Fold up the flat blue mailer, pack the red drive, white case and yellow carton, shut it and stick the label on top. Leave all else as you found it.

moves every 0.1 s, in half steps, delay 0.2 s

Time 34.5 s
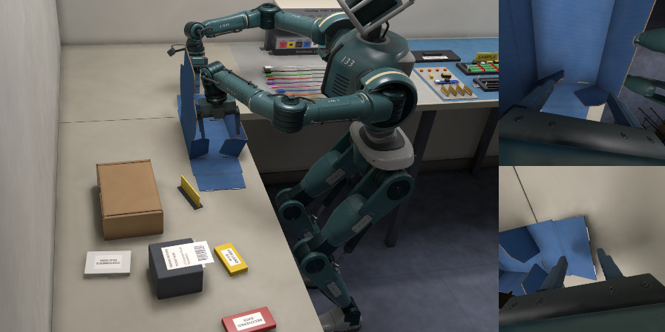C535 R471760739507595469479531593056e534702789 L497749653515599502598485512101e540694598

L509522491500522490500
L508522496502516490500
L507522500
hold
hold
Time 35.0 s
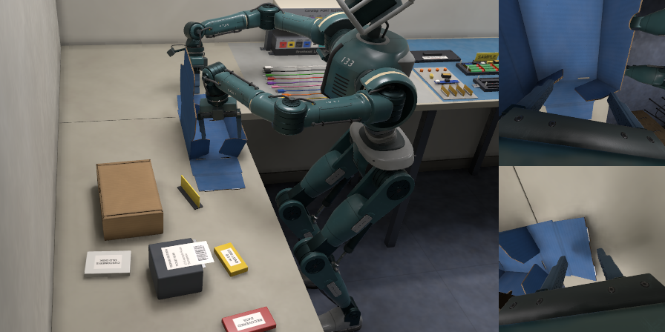C535 R471760739507595470479531593056e534702789 L498749650514599499599486499101e541694596

L506526502501506498500
L504532501501508506489
L498532499502510504500
L496532499501508498485
L493536503501506498500
L495536504501506498488
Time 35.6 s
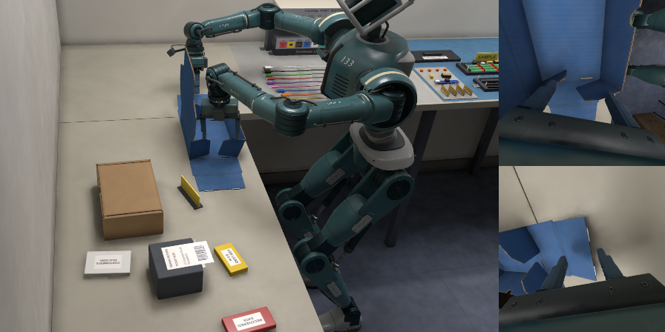C535 R471760739507595470479531593056e534702789 L497749650508600499600492495090e542694594

L492540501502506501500
L496540502502506501500
L499540502
L502544501501500496500
L503544500501498496500
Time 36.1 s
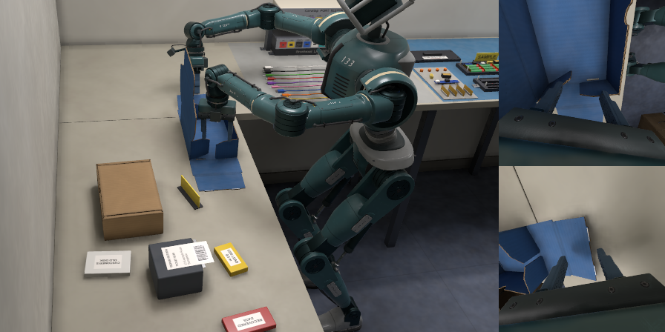C535 R471760739507595470479531593056e534702789 L494751650503600499599497491069e542694595

hold
hold
R501524491501502498500 L503544502
R507542483501504498494 L502544504502498494500
R507534480 L504546505
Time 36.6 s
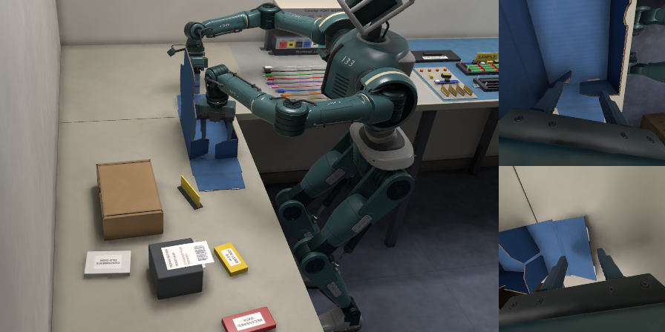C535 R471760739507595470479531593056e534702789 L493751650503600499599497490068e541694595

R503508482500500500484 L504546505500498493500
R499482484
R499468480500498500481
R501472474e495482497
R503482471498500499482
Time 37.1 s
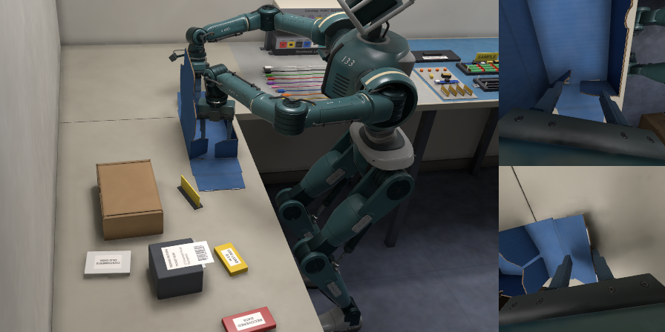C535 R473762735506595470480530593034e534704789 L493751651504600499600496491069e541695596

R503482471
R503480475498500499485
R499486484
hold
R496502499501500498500
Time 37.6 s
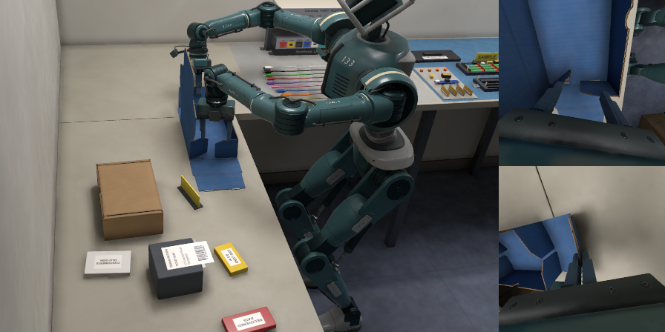C535 R475756728506595470480531593003e532700788 L493751651503600499600496491070e541695596

R496500499503500500500
R497484493509500501500
R499466487516500501500
R501452474527500504500
R504450463533498506500
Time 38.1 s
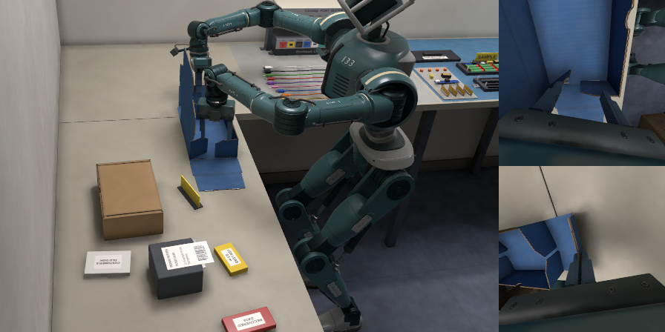C535 R475753727505596474480526594002e532699787 L493751651503600499600496492072e541694596

R507450451537498506500
R508456442539500508500 L505548503
R510466441541500507500
R508480447537500506512
R504490466524500504500
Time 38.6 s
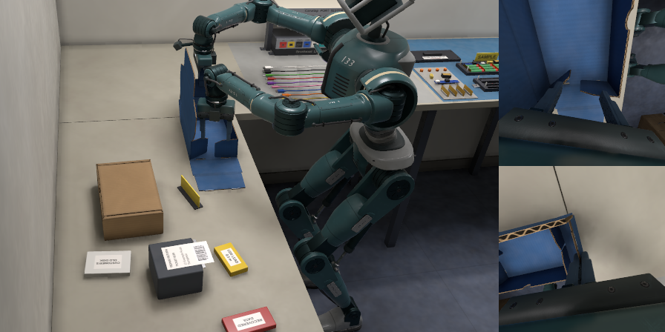C535 R477740716498600507480493598002e523690774 L493751651503600499600497492069e541695596

hold
hold
R495502504495498497500
R489486526474498492500
R483474559450500487500
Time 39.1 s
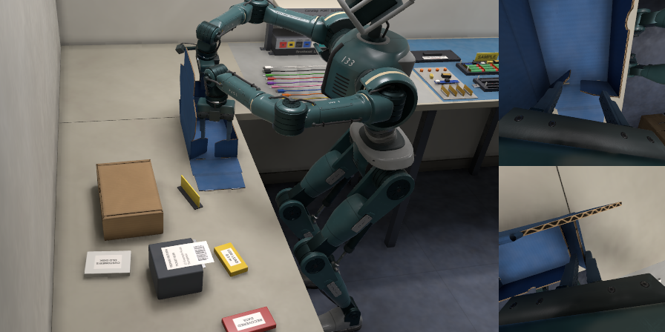C535 R479738710495598521480479596014e519686763 L493751651503600499600497492069e541695596

R474486597441500486500
R469516617445500488500
R470556616449500489500
R473586601452500488500e549548556
R484602550460500491500e523546526
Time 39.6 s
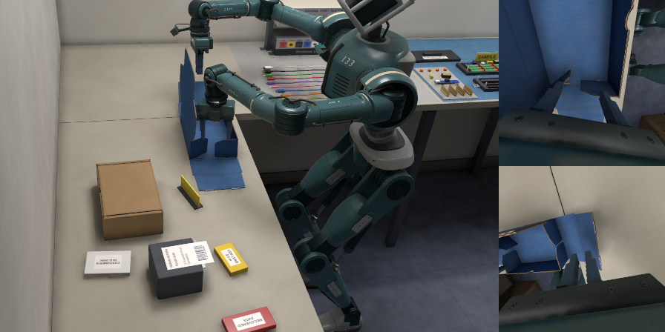C535 R474736732505597477480524595014e530692784 L493751651503600499600497492069e541695596

R497598498472500495514e508544506 Le499516502
R505574455485500497500e497534493
R511540432494500498525
R512500430503500500500
R510470444504500501521
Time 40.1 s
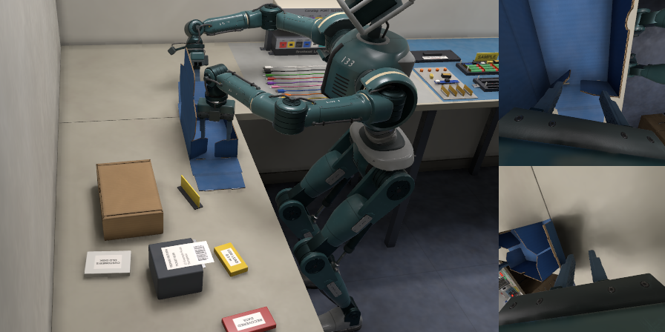C535 R473758736510587451482550585031e536703791 L493751651503600499600497492069e541694596

R509458445504500501500
R508464442506500499515
R509472438
R509482438500500500505
R511494439
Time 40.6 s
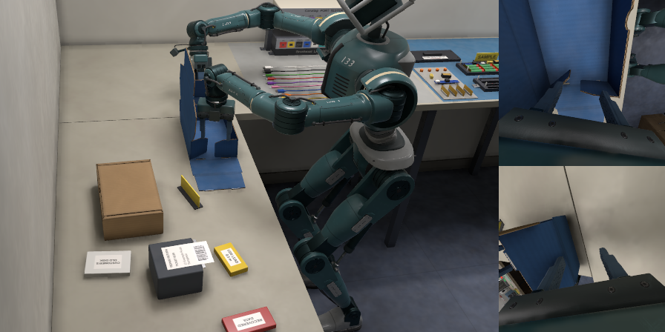C535 R476750720510589455482546587066e533701788 L493751651503600499600497492069e541694596

R508504442
R504508466
R500508486
R498506496
hold
